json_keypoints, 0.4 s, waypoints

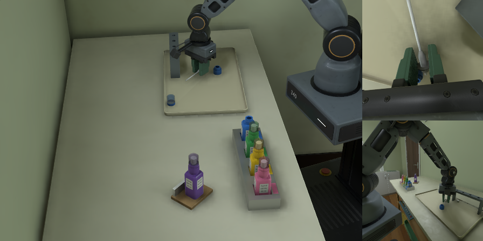R 429 -245 36, 0 0 -100, 42 -91 0, 20. Base. Camera 1086 1373 1082, -27 -76 -58, -93 36 -3
{"arm": {"points": [429.3, -244.7, 155.7, 420.8, -226.7, 35.7, 437.2, -262.7, 35.7]}, "base": [0.0, 0.0, 0.000]}

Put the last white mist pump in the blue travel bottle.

{"arm": {"points": [427.7, -251.0, 145.1, 420.2, -243.7, 25.1, 433.6, -258.5, 25.0]}}
